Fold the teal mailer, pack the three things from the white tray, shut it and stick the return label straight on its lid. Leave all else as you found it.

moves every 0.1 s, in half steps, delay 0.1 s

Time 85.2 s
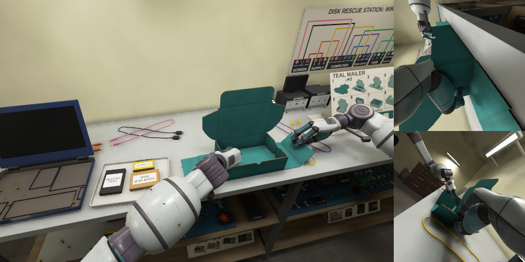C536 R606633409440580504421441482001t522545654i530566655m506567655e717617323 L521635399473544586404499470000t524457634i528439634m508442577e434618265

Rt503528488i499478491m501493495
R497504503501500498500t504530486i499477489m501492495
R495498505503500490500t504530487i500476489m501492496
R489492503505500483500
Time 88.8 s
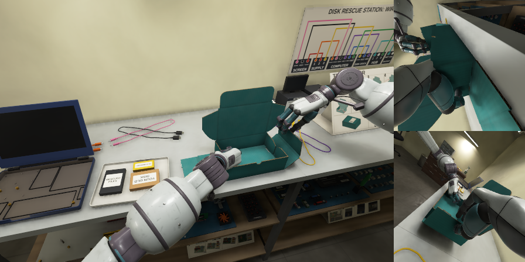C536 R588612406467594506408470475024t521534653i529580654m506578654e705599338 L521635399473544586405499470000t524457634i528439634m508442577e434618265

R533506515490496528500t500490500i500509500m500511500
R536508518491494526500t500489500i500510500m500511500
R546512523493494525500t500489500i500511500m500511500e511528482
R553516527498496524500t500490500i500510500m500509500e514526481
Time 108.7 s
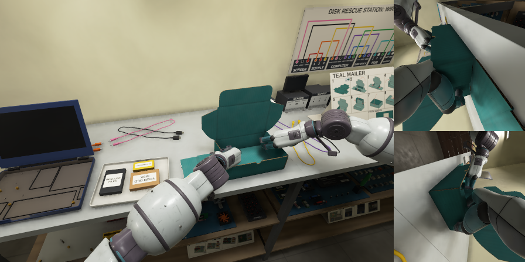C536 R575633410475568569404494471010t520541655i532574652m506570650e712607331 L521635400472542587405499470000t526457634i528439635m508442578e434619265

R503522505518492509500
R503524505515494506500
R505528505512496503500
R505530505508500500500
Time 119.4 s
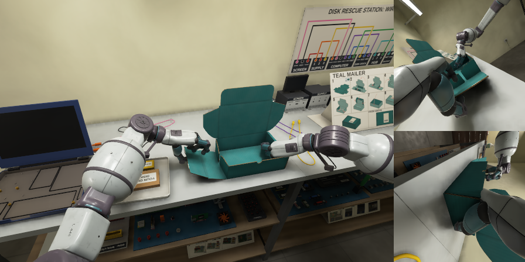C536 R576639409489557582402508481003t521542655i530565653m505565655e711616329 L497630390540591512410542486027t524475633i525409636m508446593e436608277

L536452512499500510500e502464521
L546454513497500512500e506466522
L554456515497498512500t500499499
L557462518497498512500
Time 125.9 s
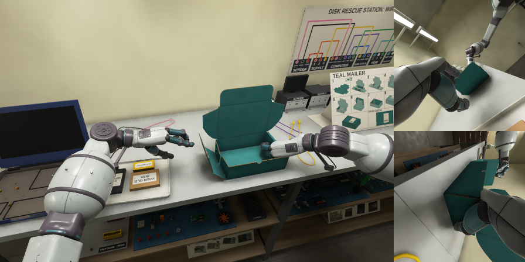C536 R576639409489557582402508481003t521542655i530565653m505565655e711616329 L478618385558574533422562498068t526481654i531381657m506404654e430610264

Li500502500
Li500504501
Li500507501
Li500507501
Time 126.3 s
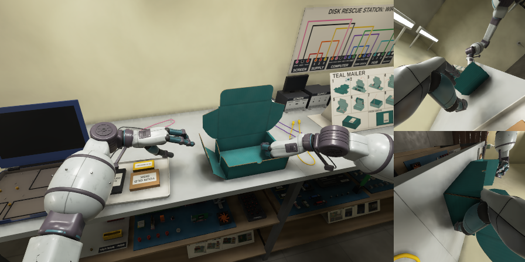C536 R576639409489557582402508481003t521542655i530565653m505565655e711616329 L478618385558574533422562498068t521481654i531380656m506404654e430610264

Li500504500
Li500504500
Li500505500
Li500506500
Li500505500
L500506506i499489497
L508510508502500499500i499491497
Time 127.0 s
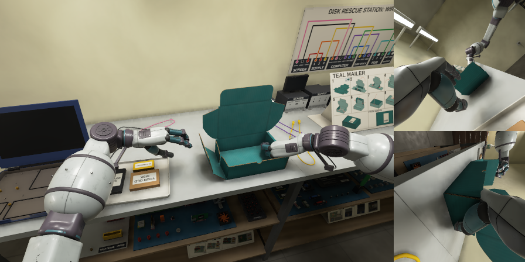C536 R576639409489557582402508481003t521542655i530565653m505565655e711616329 L478618385558574533422562498062t521481654i530393657m506404654e430610264

L518514511506500500500i500496498
L521516514506500500500i500506499
L523514515507500498500i500509500
L523514515507502498500i500510500
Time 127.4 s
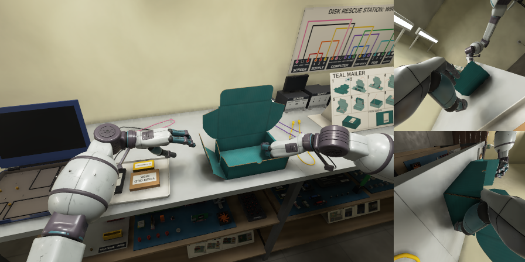C536 R576639409489557582402508481003t521542654i530565653m505565655e711616329 L481619386558573535422562500065t521480654i530387654m506404654e431612264

L521514514508502500500i500511500
L521514516508500500500t500501499i500505500
L519514514506500500500t501494499m500502500
L514512510t500500499i500501500m500500501
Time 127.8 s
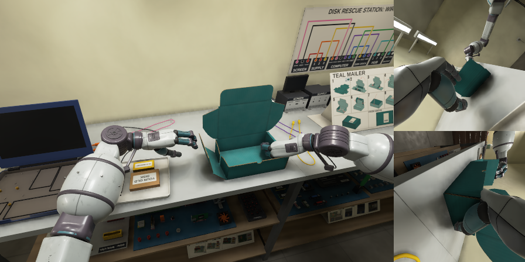C536 R576639409489557582402508481003t521542654i530565653m505565655e711616329 L486620389559571539422563505058t521480653i530399654m506404654e433615265

Lt500501500i500505500m500499500
Lm500499500
hold
L502504507
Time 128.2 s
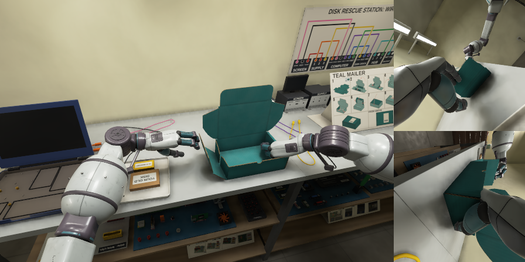C536 R576639409489557582402508481003t521542654i530565653m505565655e711616329 L488621389559570540422563506056t521480653i530403654m506404654e433616265

L516500511501500498500e501496504
L536494514e504498509
L553490517501500498500e508502517
L565490520499502496500e513506522
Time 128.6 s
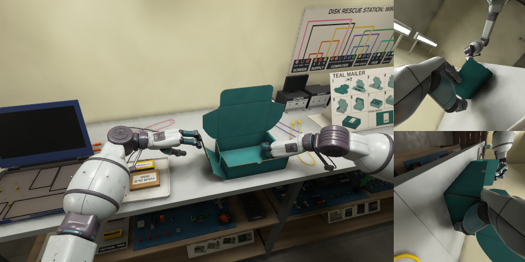C536 R576639409489557582402508481003t521542655i530565653m505565655e711616329 L491620390560569540423563506056t521480653i530404654m506404654e433615266

L568490523
L568492523501500496500
L571500521
L569512521500500500500e516508523
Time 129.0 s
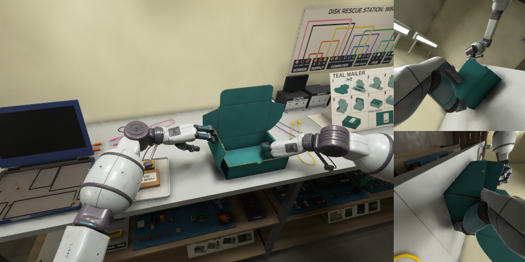C536 R576639409489557582402508481003t521542654i530565653m505565655e711616329 L505617393562568540424565507056t521480653i530404654m506404654e436617271

L561526521498498506500e511500520
L547534517496496514500
L529534514495492519500i500500501
L518524511495492519500
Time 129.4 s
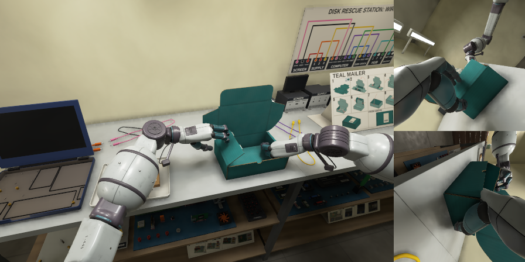C536 R576639409489557582402508481003t521542654i530565653m505565655e711616329 L518621396558571540422562505056t521480653i530403654m506404654e439617275

L506514510498494514500
L502510507
hold
hold
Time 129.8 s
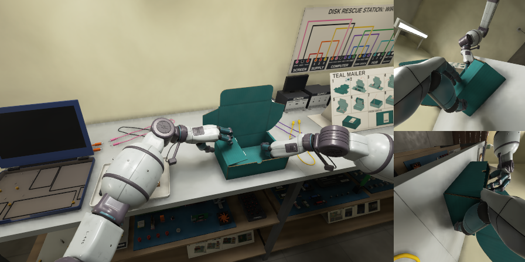C536 R576639409489557582402508481003t521542654i530565653m505565655e711616329 L520623397550577541416554501056t521480653i530403655m506404654e438615276

Lt500497500i500499499m500505500
Lt502485500i500504499m500510501
Li501510500m500510501
Li501511501m500510500
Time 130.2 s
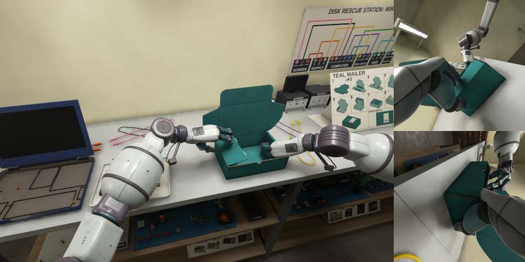C536 R576639409489557582402508481003t521542654i530565653m505565655e711616329 L520623397550577541416554501050t522476653i530403655m506408655e438615276

Lm500509499
Lt500496500m500506499
Lt500493500
Lt500491499
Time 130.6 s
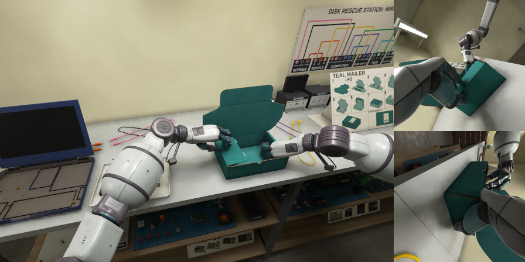C536 R576639409489557582402508481003t521542654i530565653m505565655e711616329 L520623397550577541416554501031t523467653i531410656m506420654e438615276

Lt500490499
hold
Lt499493498
hold
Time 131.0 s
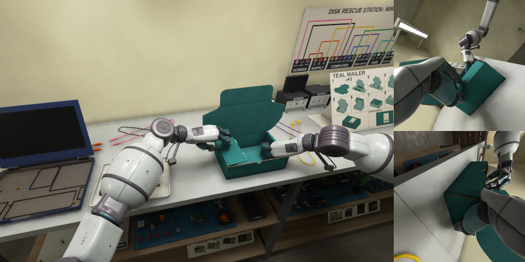C536 R576639409489557582402508481003t521542655i530565653m505565655e711616329 L519623397550577541416554501027t523463654i531411656m506421654e438615276

L502506507498500501500
L502508507498498508500
L504512507498494516500
L506516510497490526500
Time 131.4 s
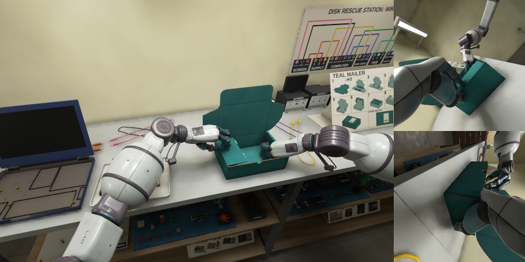C536 R576639409489557582402508481003t521542655i530565653m505565655e711616329 L519624397548578540415552500026t522462653i531411656m506421654e438614276

L508520510495488532500e489452509
L509520513495488532500e491446512
L509522511495488532500e496452515
L509526511495488532500t499507501e500458516
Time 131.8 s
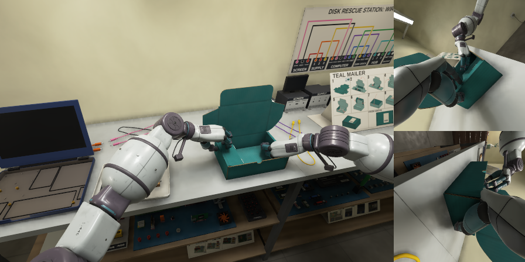C536 R576639409489557582402508481003t521542655i530565653m505565655e711616329 L520626398529586541407535492023t522459652i531412656m506421654e436605277

L509530511497488534500t498512502
L508530508501486534500t497515502m501502500
L505524505504486532500t499506501m501503500
L503520503507488527500t500497500m501504500
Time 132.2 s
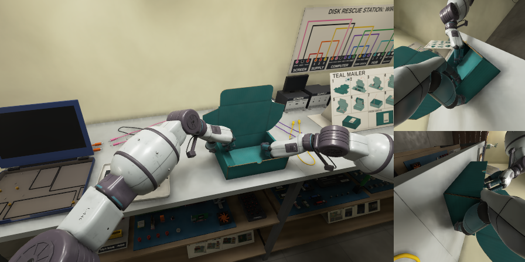C536 R576639409489557581402508481003t521542654i530565653m505565655e711616329 L521630399505591542402513483033t520470654i531413656m506420655e436597281

L503516505506492522500t501493499i500504500m500505500
L501514504503494513500t501494499i500504500m499504499
hold
Lt500498500i500503500m499501498
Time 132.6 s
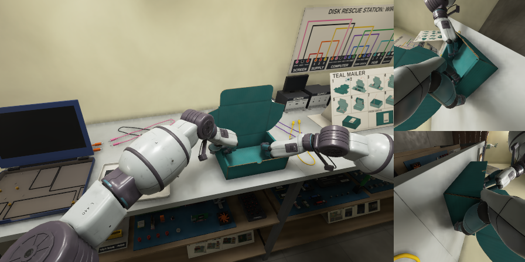C536 R576639409489557582402508481003t521542654i530565653m505565655e711616329 L521632399488588546403499477027t520467654i531416656m506422655e436593282

Lt500499500i500504499m499499498
Lt501492500i499498499m500500499
Lt501490500i500508500m501514494
Lt501492500i500512499m502515493
Lt501489499i500511499m502515493
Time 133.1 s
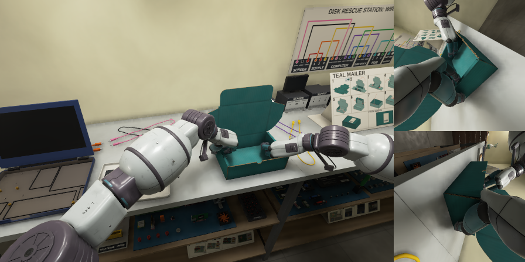C536 R576639409489557581402508481003t521542654i530565653m505565655e711616329 L521632399488588546403499476021t521461654i530417655m505423653e436593282

Lt501484497m502514492
Lt502478495m501514492
Lt501478494
Lt500478494
Lt499479494
